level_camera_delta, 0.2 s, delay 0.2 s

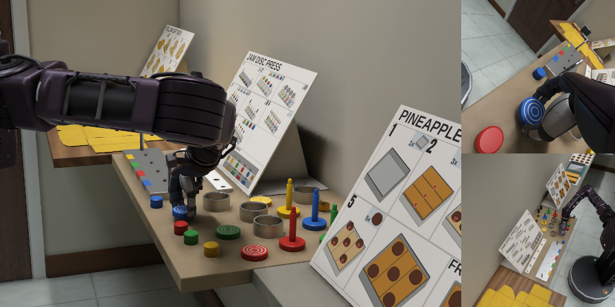R -84 438 1156, 0 100 0, -47 0 88, 40, tips 13 13 104, 20 66 105, 5 66 105, -9 33 52, -17 33 46. Base. Camera 463, 0 27 96, 100 -1 0

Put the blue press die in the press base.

R460449541500524500485t502522495i499488498m500488497r500500498l500501497 B500500500
